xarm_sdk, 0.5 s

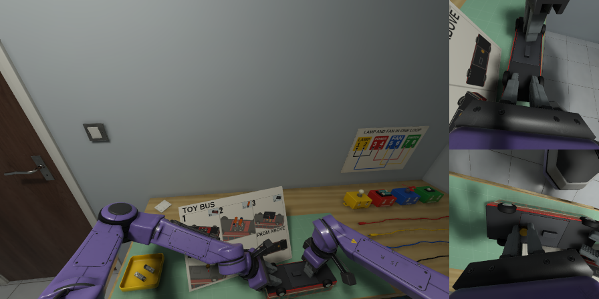R 533 -102 81, 0 0 -100, -82 58 0, 17. L 456 11 86, 40 -60 -70, -83 -55 0, 26. Base. Camera 131 40 719, 79 38 -47, 43 -90 0
right.set_servo_cartesian([533.0, -101.9, 81.2, 179.8, 0.1, -125.4])
right.set_gripper_position(150)
left.set_servo_cartesian([456.0, 11.2, 86.3, -179.9, -45.8, -56.6])
left.set_gripper_position(233)
base.move(0.0, 0.0, 0.0)

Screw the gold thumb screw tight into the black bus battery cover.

right.set_servo_cartesian([533.6, -102.0, 81.3, 179.8, 0.2, -68.1])
right.set_gripper_position(285)
left.set_servo_cartesian([455.8, 11.5, 80.2, -180.0, -45.1, -56.4])
